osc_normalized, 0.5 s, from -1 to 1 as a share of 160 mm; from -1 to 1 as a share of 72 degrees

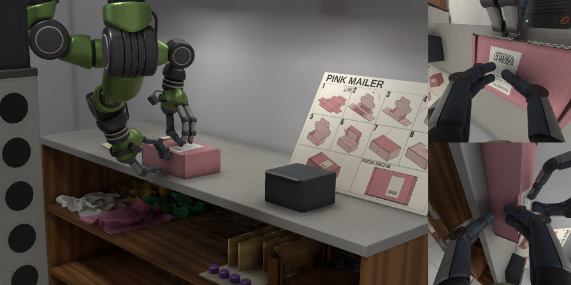R 331 -14 39, 86 -3 -50, 50 -2 87, 16, tips 0 -17 146, 12 15 146, -12 16 146. L 414 -7 84, -13 -49 -86, -3 87 -50, 9, tips 0 11 144, 12 -15 146, -12 -15 147. Base. Camera -735 -1424 476, 65 73 -21, 75 -67 0

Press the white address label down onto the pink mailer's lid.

[0.000, 0.000, 0.000, 0.000, 0.000, 0.000, 0.75, 0.000, 0.000, 0.000, 0.000, 0.000, 0.000, 0.000, 0.000, 0.000, -0.142, 0.008, 0.031, 0.000, 0.000, 0.000, 0.70, 0.000, 0.027, 0.006, 0.000, 0.000, 0.000, 0.000, 0.000, 0.000, 0.000, 0.000, 0.000]
